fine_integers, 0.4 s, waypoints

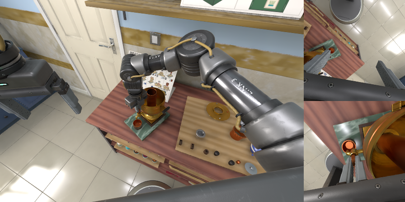R 538 13 983, 0 -1 -100, 60 -80 0, 7. L 325 208 1302, 0 0 -100, 0 100 0, 110. Camera 127 -10 1538, 64 -9 -77, -13 -99 0
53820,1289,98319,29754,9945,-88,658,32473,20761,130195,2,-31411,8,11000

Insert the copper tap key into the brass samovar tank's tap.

53723,1205,97538,29758,9939,-82,0,32472,20735,130200,0,-31412,4,11000
